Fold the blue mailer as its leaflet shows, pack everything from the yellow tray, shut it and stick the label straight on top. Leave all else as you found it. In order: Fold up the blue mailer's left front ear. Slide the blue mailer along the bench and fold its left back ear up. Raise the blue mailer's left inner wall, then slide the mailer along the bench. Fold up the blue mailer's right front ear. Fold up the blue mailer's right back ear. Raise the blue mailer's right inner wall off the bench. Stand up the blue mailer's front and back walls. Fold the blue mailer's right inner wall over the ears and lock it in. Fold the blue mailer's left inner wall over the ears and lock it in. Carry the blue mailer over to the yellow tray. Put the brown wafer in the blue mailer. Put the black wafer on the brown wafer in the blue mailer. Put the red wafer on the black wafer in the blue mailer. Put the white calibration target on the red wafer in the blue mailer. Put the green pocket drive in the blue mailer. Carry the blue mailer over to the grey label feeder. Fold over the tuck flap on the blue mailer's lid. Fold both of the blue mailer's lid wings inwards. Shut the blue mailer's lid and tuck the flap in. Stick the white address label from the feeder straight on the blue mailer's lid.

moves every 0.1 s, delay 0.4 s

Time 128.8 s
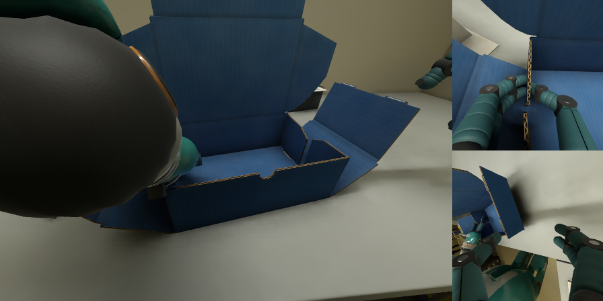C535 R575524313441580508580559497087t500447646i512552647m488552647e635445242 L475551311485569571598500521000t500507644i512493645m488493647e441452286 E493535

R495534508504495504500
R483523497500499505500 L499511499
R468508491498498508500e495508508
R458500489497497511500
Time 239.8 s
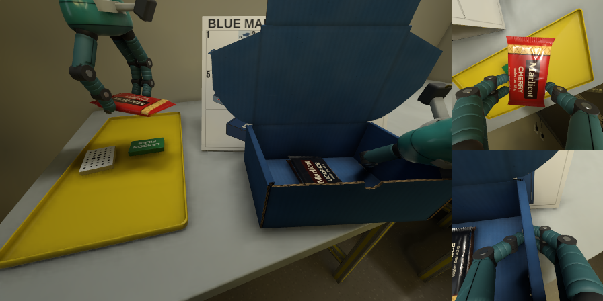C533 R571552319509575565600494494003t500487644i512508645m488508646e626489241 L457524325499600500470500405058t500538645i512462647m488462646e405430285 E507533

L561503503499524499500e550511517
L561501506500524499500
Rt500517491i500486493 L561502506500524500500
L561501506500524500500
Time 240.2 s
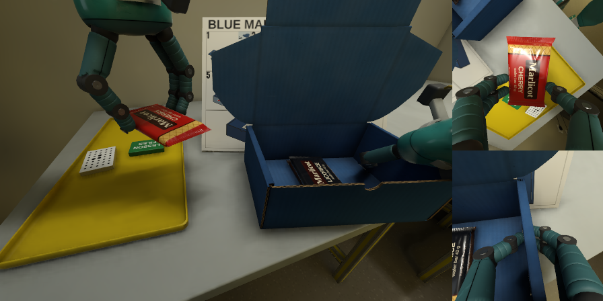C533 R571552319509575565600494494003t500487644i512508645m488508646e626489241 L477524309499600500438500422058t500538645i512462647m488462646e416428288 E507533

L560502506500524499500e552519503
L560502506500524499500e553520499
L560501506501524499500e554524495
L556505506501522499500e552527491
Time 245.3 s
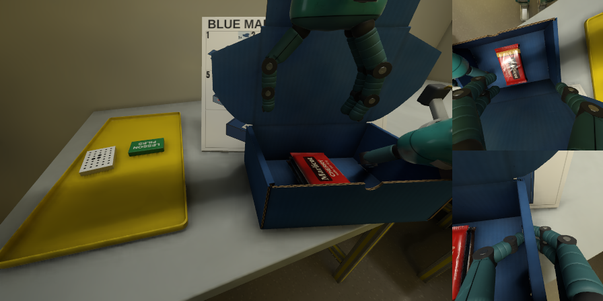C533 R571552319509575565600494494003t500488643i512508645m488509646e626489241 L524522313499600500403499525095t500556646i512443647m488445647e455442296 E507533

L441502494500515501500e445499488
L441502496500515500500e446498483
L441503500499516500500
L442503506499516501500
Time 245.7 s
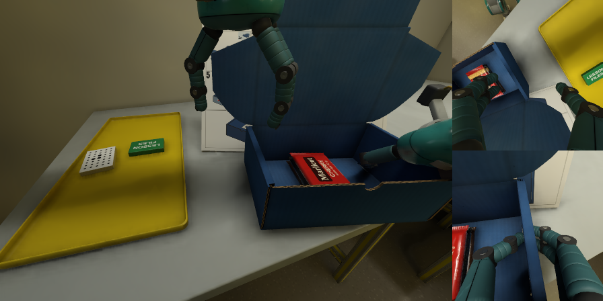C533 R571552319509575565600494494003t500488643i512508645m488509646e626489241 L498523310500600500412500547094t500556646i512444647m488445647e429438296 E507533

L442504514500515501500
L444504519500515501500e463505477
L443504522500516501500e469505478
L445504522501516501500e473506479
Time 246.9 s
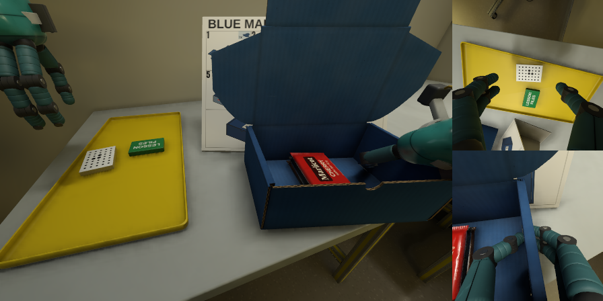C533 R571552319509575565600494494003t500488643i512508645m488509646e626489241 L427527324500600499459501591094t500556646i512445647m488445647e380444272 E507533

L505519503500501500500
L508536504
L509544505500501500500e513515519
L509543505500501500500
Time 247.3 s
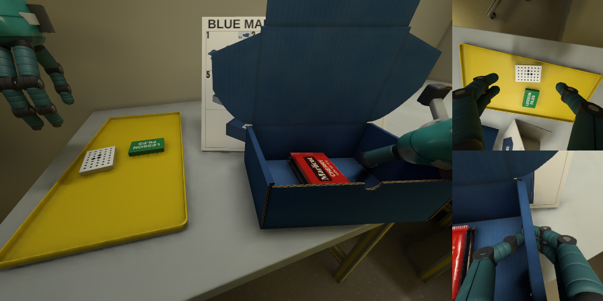C533 R571552319509575565600494494003t500488643i512508645m488509646e626489241 L427527324499600500460500592094t500556646i512445647m488445647e380444272 E507533

L506537503
L502528501
L500520500
L500513500
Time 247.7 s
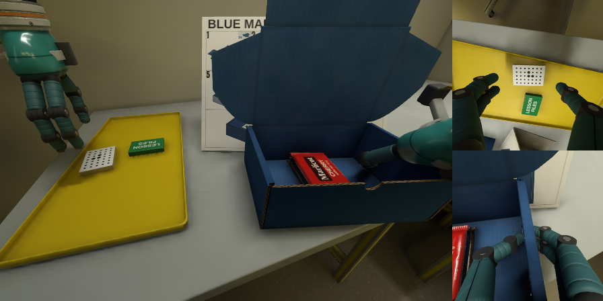C533 R571552319509575565600494494003t500488643i512508645m488509646e626489241 L430540325499600500461500592094t500556646i512445647m488445647e383449277 E507533

L500507500
L500502500500501500500
hold
Li500501500
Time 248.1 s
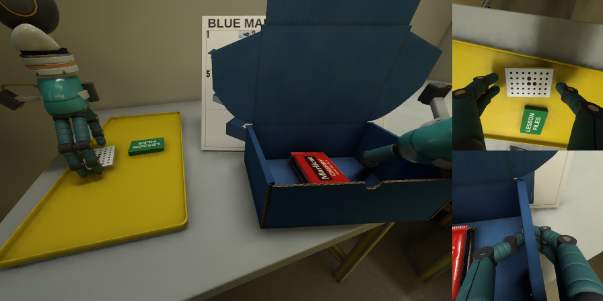C533 R571552319509575565600494494003t500488643i512508645m488509646e626489241 L432553326499600499462500592094t500556646i512445647m488445647e386455282 E507533

hold
hold
Lt500495500i500505500m500505500
hold
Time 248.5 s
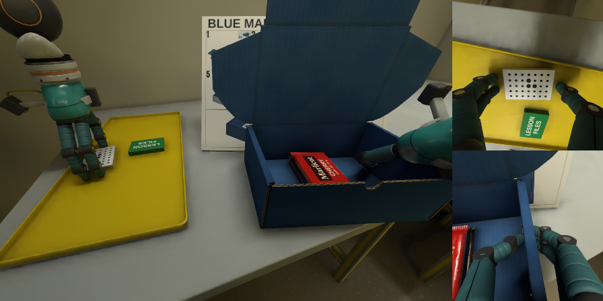C533 R571552319509575565600494494003t500488643i512508645m488509646e626489241 L432554326500600499462501593094t500556646i512444647m488445647e387456282 E507533

Li500505500m500505500
Li500506500m500506500
Lt500498500m500506500
Lt500498500i500506501m500506501
Lt500497500i500506501m500506501
Lt500497500m500506501
Lt500502500i500505500m500505500
Li500505500m500505500
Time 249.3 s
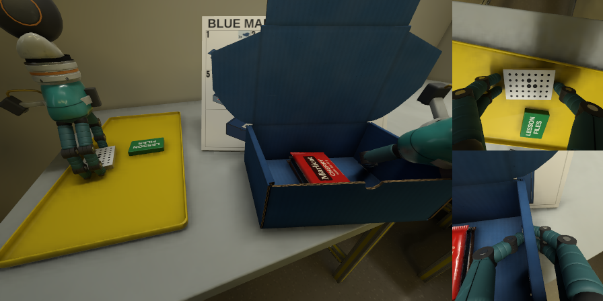C533 R571552319509575565600494494003t500488643i512508645m488509646e626489241 L432554326500600499462500593085t500552646i512450646m488450646e387456282 E507533

Li500505500m500505500
Li500505500m500505500
Li500505500m500505500
Li500505500m500505500
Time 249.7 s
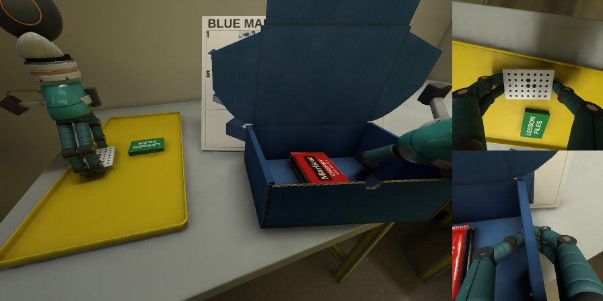C533 R571552319509575565600494494003t500488643i512508645m488509646e626489241 L432554326500600499462501593080t500551646i512453647m488454647e387456282 E507533

Li500505500m500505500
Li500505500m500505500
Li500505500m500505500
Li500501500m500505500
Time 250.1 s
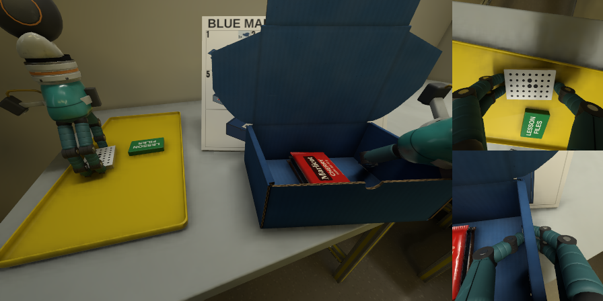C533 R571552319509575565600494494003t500488643i512508645m488509646e626489241 L432554326500600499462501593079t500552646i512455646m488456646e387456282 E507533

Lt500493500i500502500m500502500
Lt500486500i500507500m500507500
Lt500481499i500512499m500512499
Lt500481499i500515499m500514499
Lm500515499
Li500516499
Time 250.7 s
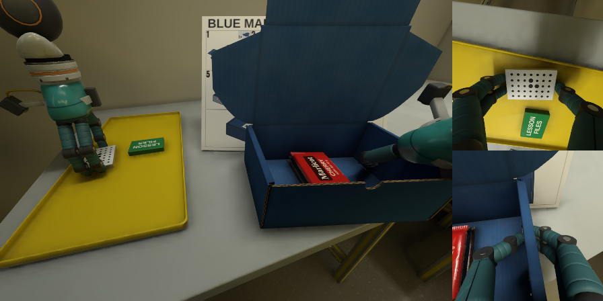C533 R571552319509575565600494494003t500488643i512508645m488509646e626489241 L432554326500600499462501593078t500553645i512457646m488458646e387456282 E507533

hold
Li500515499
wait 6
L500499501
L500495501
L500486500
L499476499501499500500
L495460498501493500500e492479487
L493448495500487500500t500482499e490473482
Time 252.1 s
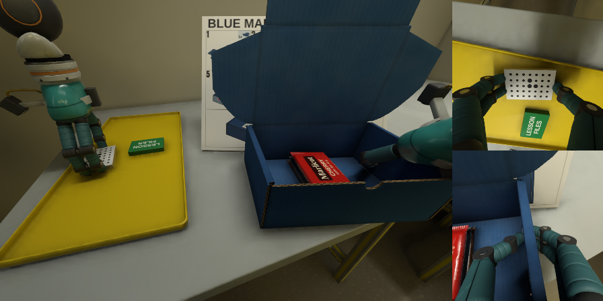C533 R571552319509575565600494494003t500488643i512508645m488509646e626489241 L432554326500600499462501593074t500550645i512457646m488458646e387456282 E507533

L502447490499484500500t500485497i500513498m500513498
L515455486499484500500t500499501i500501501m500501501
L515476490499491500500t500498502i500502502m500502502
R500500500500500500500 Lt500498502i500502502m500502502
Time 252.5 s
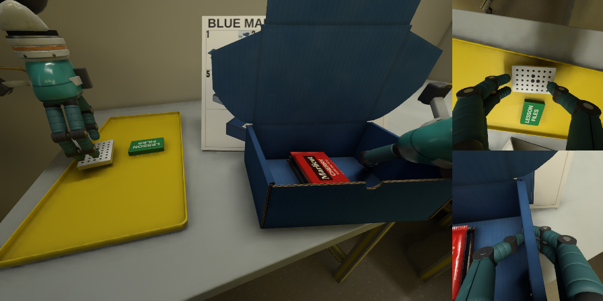C533 R571552319509575565600494494003t500488643i512508645m488509646e626489241 L431544326499600500458499591051t500536645i512468646m488468646e384451279 E507533

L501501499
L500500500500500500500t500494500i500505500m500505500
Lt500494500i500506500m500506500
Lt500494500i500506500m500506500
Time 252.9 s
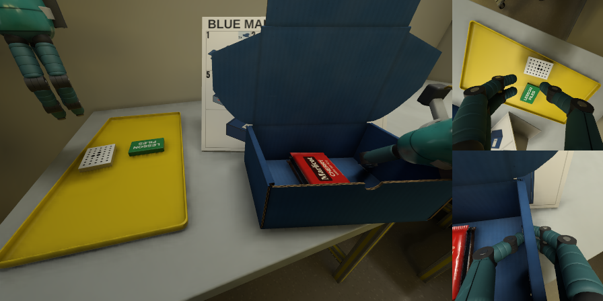C533 R571552319509575565600494494003t500488643i512508645m488509646e626489241 L434525322499600500441499581037t500529645i512474646m488475646e382443274 E507533

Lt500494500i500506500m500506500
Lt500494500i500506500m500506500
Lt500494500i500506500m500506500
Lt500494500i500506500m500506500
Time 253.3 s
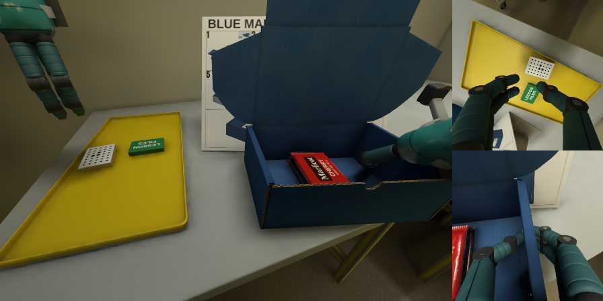C533 R571552319509575565600493494003t500488643i512508645m488509646e626489241 L434525321499600500441500581025t500522646i512479647m488480647e382443274 E507533

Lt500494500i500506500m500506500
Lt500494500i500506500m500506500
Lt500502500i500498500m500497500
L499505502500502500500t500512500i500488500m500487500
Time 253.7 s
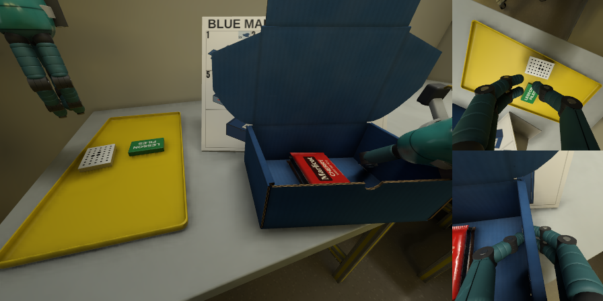C533 R571552319509575565600493494003t500488643i512508645m488509646e626489241 L434525321499600500441500581011t500515646i512487647m488487647e382443274 E507533

L497512504500504500500t500521500i500481500m500481500
L496516506500505500500t500524500i500476500m500479500
L496516506500506500500t500526500i500472500m500475500
L496516506500506499500t500527499i500471499m500470499
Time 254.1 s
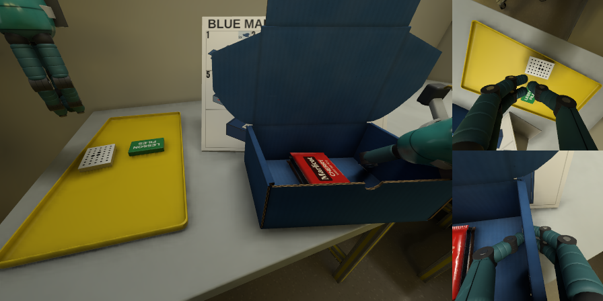C533 R571552319509575565600493494003t500488643i512508645m488509646e626489241 L434525321499600500441500581000t500509646i512492647m488492647e382443274 E507533

L495516506500505499500t500520499i500479499
L495516506500505500500m500486499
L496515506500506500500
L497516505500506500500
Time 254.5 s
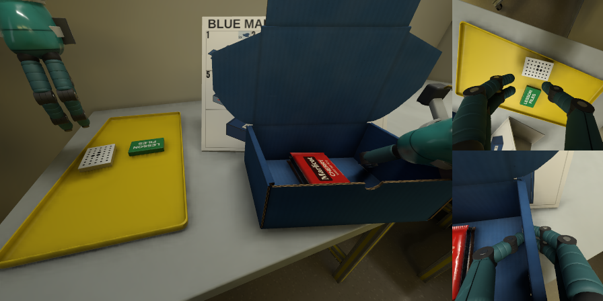C533 R571552319509575565600493494003t500488643i512508645m488509646e626489241 L433531324499600499447500585051t500536646i512466647m488468647e383446276 E507533

L496516506500506500500
L495516506500506500500
L496515506500505499500
L498514503500503500500e503505504
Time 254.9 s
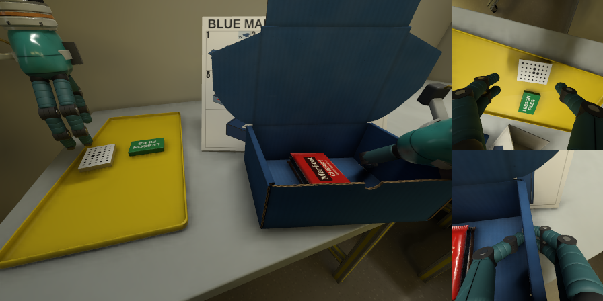C533 R571552319509575565600493494003t500488643i512508645m488509646e626489241 L431538326500600499454501589092t500555645i512446647m488446647e383449278 E507533

L499512501500501500500e504502504
L500510501
L500509500
L500508500
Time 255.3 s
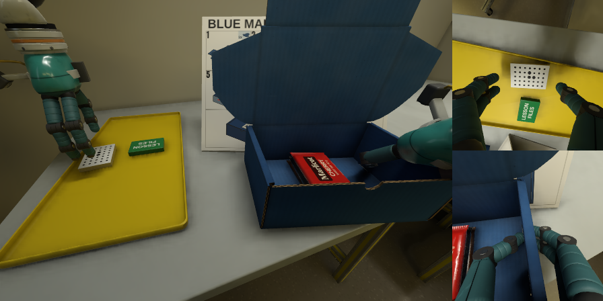C533 R571552319509575565600493494003t500488643i512508645m488509646e626489241 L429545329501600498462502593093t500556645i512446646m488445647e384453280 E507533

L500507500
L500507500
L500506500
L500505500
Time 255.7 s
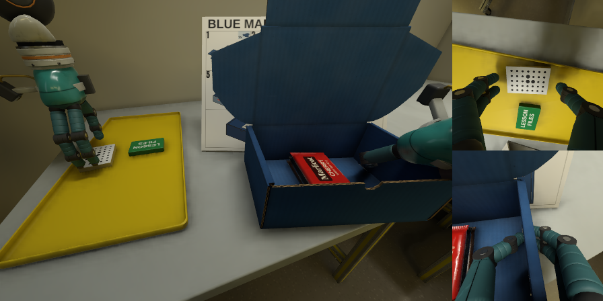C533 R571552319509575565600493494003t500488643i512508645m488509646e626489241 L429550329501600498463502593093t500556645i512446646m488445647e386455281 E507533

L500505500
L500504500
L500503500
L500503500
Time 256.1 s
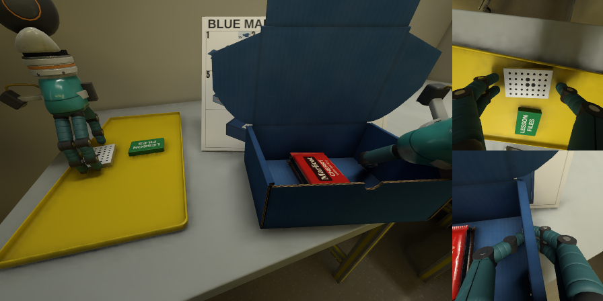C533 R571552319509575565600493494003t500488643i512508645m488509646e626489241 L429553329501600498463502593093t500556645i512446646m488445647e386456282 E507533

L500504500
hold
hold
hold
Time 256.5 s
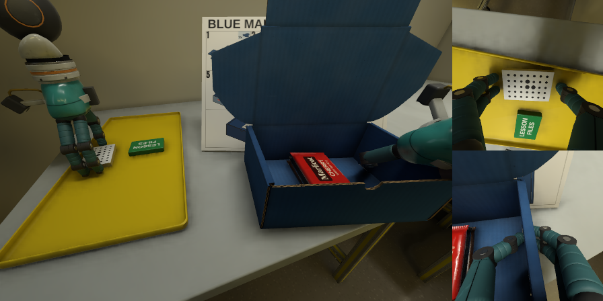C533 R571552319509575565600493494003t500488643i512508645m488509646e626489241 L429555329501600499463502593093t500556645i512446646m488445647e386457282 E507533

Lt500491500i500506500m500505500
hold
Lt500492500m500506500
Lt500496501i500507501m500506501
Lm500506501
hold
L499504499t500496500i500506500m500505500
Lt500495500m500505500
Rt500516492m500481490 Li500505500m500505500
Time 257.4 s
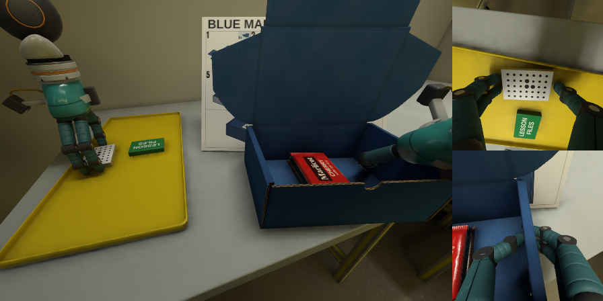C533 R571552319509575565600493494003t500488643i512508645m488509646e626489241 L429555330501600499463501593085t500552645i512449646m488449646e386457282 E507533

Lt500495500i500506500m500505500
Lm500505500
Lt500495500m500505500
Li500501500m500505500
Lt500498501i500502501m500501501
Lt500492500i500507500m500506500
Lt500486500i500512500m500511500
Lt500482499i500514499m500514499
hold
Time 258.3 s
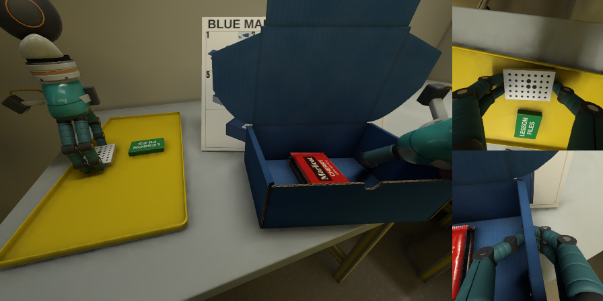C533 R571552319509575565600493494003t500488643i512508645m488508646e626489241 L429555329501600499463502593077t500549645i512455646m488455646e386457282 E507533

Lt500482499i500515499m500514499
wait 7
L499502499
L499500499
L499498499
L500495500
L501492500
L503490500
L505488499
L508487499
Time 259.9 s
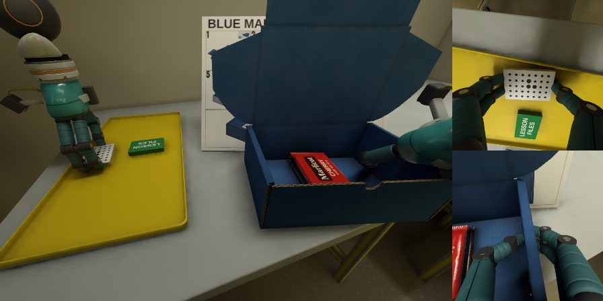C533 R571552319509575565600493494003t500488643i512508645m488508646e626489241 L429554329501600498463502593074t500548645i512456646m488456646e386457282 E507533

L509488499
L509491498
L505495499
hold
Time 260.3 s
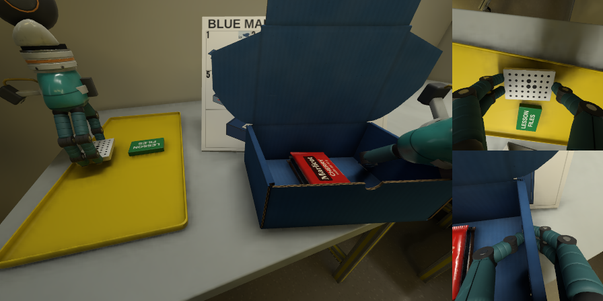C533 R571552319509575565600493494003t500488643i512508645m488508646e626489241 L430550329501600499463502593074t500548645i512456646m488456646e386455281 E507533

L500500500
hold
hold
hold
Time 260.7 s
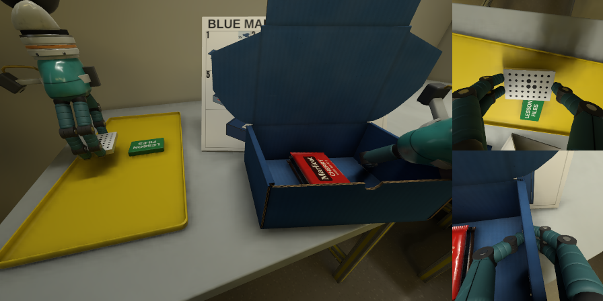C533 R571552319509575565600493494003t500488643i512508645m488508646e626489241 L434546328501600499463502593074t500548645i512456646m488456646e387453282 E507533

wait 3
L506496499
L513490497500499500500
L526485489500494500500e509488504
L536482480500487500500e512486506
L541481476500484500500e514486507
L540482476499484500500e516488508
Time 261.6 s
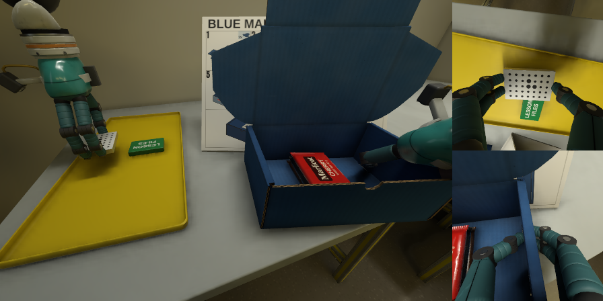C533 R571552319509575565600493494003t500488643i512508645m488508646e626489241 L434546328501600498463502593074t500548645i512456646m488456646e387453282 E507533

L540481477499484500500e519489509
L541481477499484499500e521488509
L543483479499484499500e526488511
L545486483500484500500e531490513
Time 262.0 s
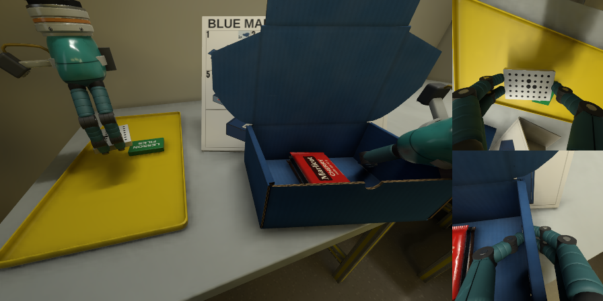C533 R571552319509575565600493494003t500488643i512508645m488508646e626489241 L448538321501600499449501586074t500548645i512456646m488456646e391448284 E507533

L547491489499484500500e537494515
L549495495499484499500e541497515
L550498499500483499500e544498514
L549499501500484500500
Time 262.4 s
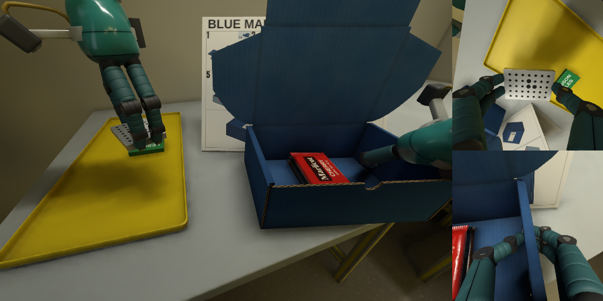C533 R571552319509575565600493494003t500488643i512508645m488508646e626489241 L466530312501600499430502571074t500548645i512456646m488456646e401443288 E507533

L549499502500484500500
L550499502500484499500
L550500501500484499500e547504503
L549500501500484500500e547503500
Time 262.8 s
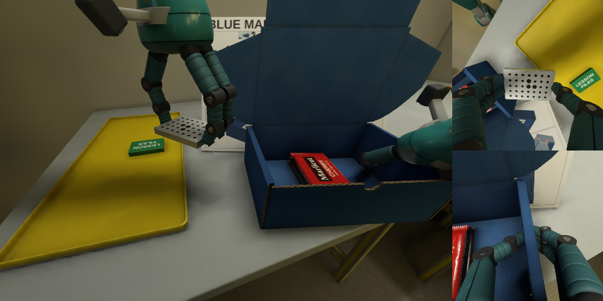C533 R571552319509575565600493494003t500488643i512508645m488508646e626489241 L488528309501600499414502551074t500548645i512456646m488456646e419441295 E507533

L550499502500484500500e548505497
L550500502500484499500e547508494
L549499502500485499500e546509491
L546503501500486500500
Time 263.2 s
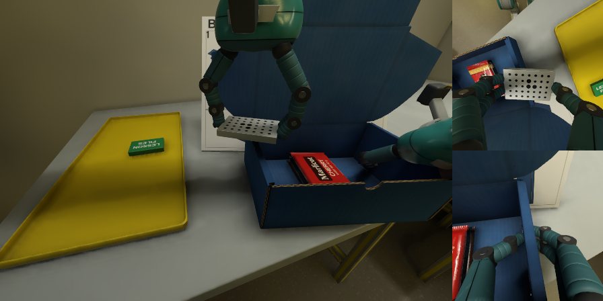C533 R571552319509575565600493494003t500488643i512508645m488508646e626489241 L509528309501600499404502529074t500548645i512456646m488456646e440443298 E507533

L528517500501491500500
L509531500
L499536501
L498534501500500499500e503518502
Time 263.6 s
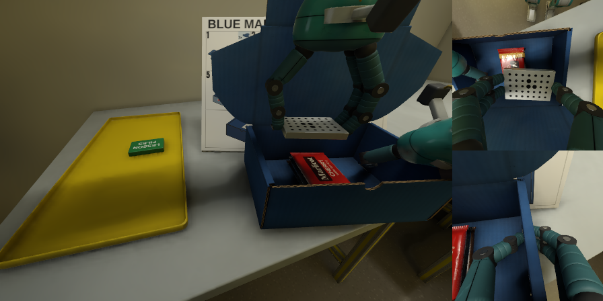C533 R571552319509575565600493494003t500488643i512508645m488508646e626489241 L531528310501600499400501505074t500548645i512456646m488456646e461446295 E507533

L500525500
L500515500
L500507500
hold
